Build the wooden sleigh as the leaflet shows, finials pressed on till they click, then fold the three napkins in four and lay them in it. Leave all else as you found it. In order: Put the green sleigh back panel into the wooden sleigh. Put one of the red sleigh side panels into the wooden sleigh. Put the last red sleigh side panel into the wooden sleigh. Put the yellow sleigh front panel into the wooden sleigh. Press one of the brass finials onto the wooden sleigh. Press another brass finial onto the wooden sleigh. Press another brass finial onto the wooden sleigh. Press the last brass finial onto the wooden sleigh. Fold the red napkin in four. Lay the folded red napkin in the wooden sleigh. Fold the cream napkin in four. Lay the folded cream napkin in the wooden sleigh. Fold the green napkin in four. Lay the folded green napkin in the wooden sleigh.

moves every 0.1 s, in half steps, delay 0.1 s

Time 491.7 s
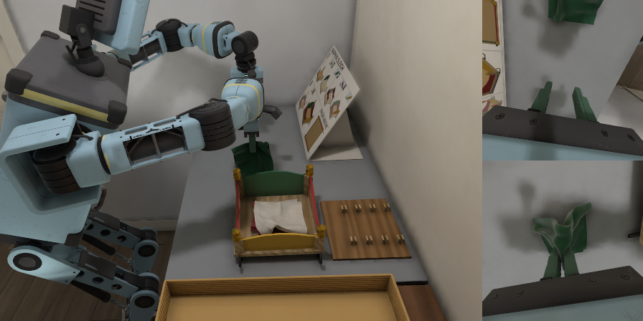C535 R495668509500600500498500400007e473602436 L494650557500600500400500502040e426595594

R501484499
R500492500
hold
hold
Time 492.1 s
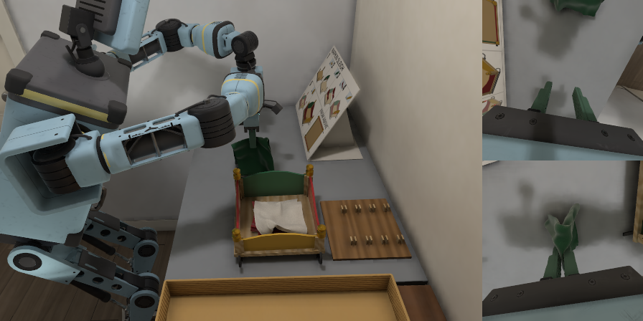C535 R495665509500600500498500400007e473600436 L494650557500600500400500502040e426595594

hold
hold
hold
R500496500
R501490499
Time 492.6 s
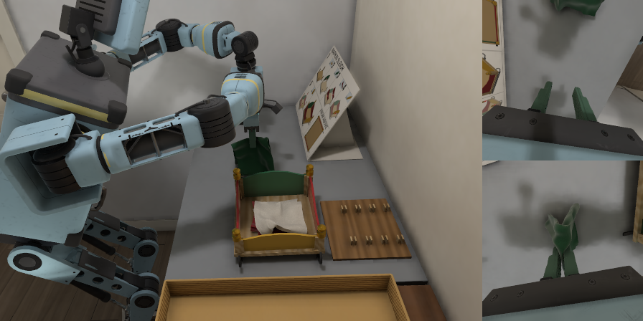C535 R495665509500600500498500400007e473600436 L494650557500600500400500502040e426595594

R504484499
R504480496
R504476496
R504474496
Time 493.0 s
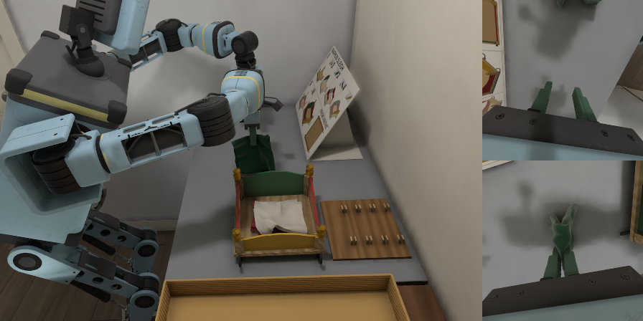C535 R496662508500600500498500400007e473598435 L494650557500600500400500502040e426595594

R504474499
R504474499
R506476497
R504478496
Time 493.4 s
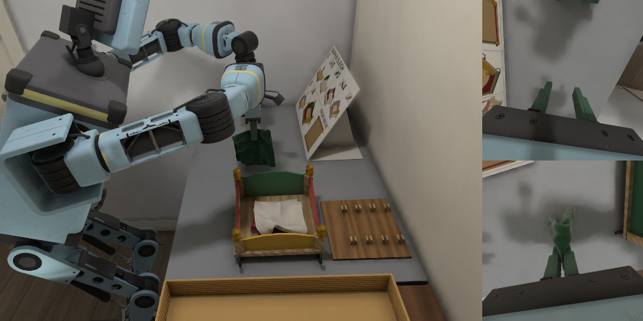C535 R497656508500600500498500400007e473596435 L494650557500600500400500502040e426595594

R503482497
R501488499
hold
R500498500
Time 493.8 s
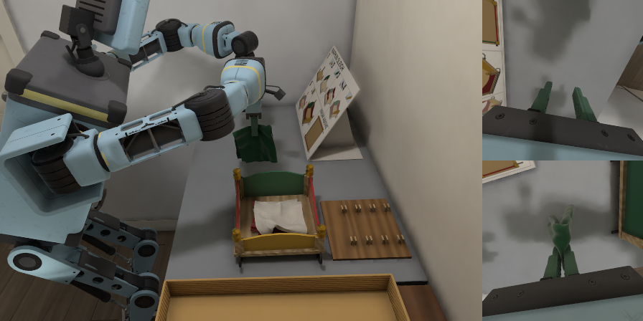C535 R497653507500600500498500400007e473594434 L494650557500600500400500502040e426595594

hold
hold
hold
hold
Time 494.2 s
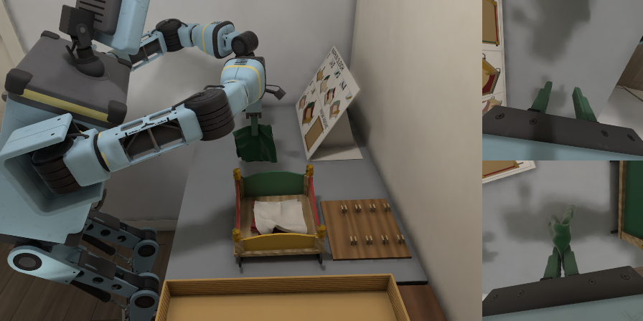C535 R497653507500600500498500400007e473594434 L494650557500600500400500502040e426595594

hold
R501494499
R503484494
R506472491
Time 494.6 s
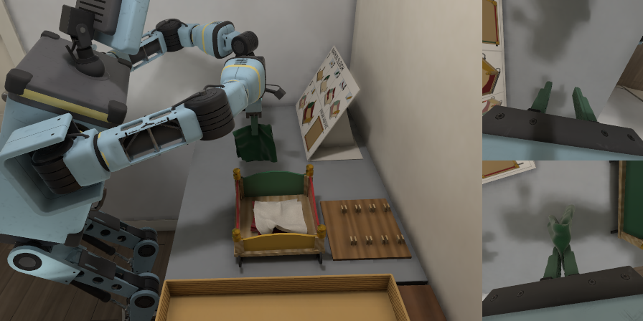C535 R498651507500600500498500400007e473594434 L494650557500600500400500502040e426595594

R507466490
R506462489500498500500
R507460487
R507458484
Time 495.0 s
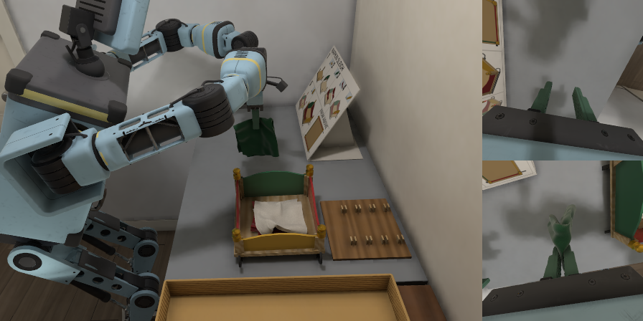C535 R499643505500600500499500400007e473590432 L494650557500600500400500502040e426595594

R507460484
R507460482e497474489
R510462479
R510464476
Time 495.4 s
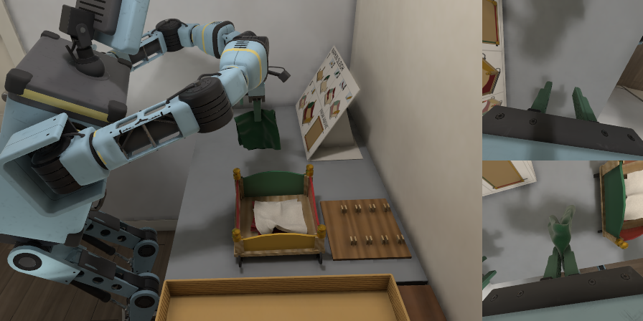C535 R501635501500600500499500400007e472585429 L494650557500600500400500502040e426595594

R510468473
R508470469
R508472466
R509474465
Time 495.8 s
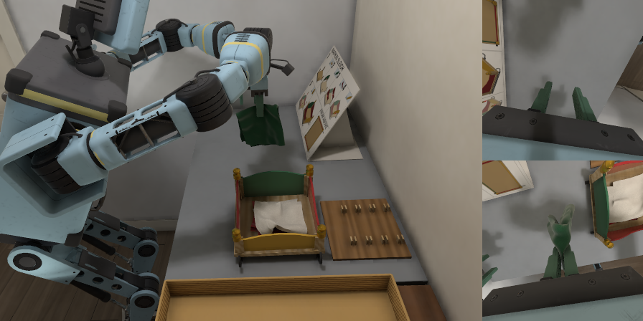C535 R502628494500600500499500400007e472582423 L494650557500600500400500502040e426595594

R509478465
R509480462
R508482460501500499500
R507484459
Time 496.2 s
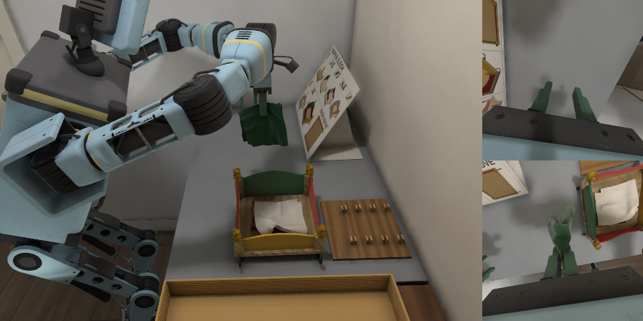C535 R504623486500600500499500400007e472580416 L494650557500600500400500502040e426595594

R507486459
R508488457501500501500
R508490457
R505494458501500501500
